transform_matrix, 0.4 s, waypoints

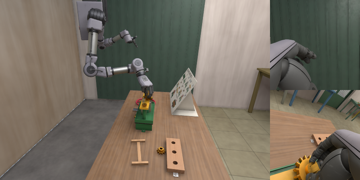R 344 -436 995, 1 0 -100, 38 -92 1, 19, tips 14 29 124, 22 63 125, 5 62 125, -12 42 56, -28 39 51. L 448 496 1250, 60 47 -65, 13 -86 -50, 96, tips 15 12 123, 26 -105 124, 5 -106 125, -16 -106 122, -40 -102 103. Base. Camera 60 -1422 1429, 18 92 -36, 98 -20 0
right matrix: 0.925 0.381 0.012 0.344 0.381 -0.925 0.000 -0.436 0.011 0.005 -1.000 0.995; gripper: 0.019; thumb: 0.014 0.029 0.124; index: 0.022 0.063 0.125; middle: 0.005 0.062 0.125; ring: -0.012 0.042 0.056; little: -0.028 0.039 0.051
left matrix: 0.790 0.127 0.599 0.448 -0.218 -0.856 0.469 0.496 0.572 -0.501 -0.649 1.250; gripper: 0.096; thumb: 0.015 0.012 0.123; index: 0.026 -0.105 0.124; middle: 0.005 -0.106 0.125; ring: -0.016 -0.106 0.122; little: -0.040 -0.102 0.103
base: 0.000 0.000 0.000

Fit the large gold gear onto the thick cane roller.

right matrix: 0.925 0.380 0.010 0.342 0.380 -0.925 0.000 -0.436 0.009 0.004 -1.000 0.980; gripper: 0.004; thumb: 0.019 0.061 0.110; index: 0.021 0.047 0.119; middle: 0.005 0.046 0.117; ring: -0.011 0.041 0.056; little: -0.027 0.039 0.052
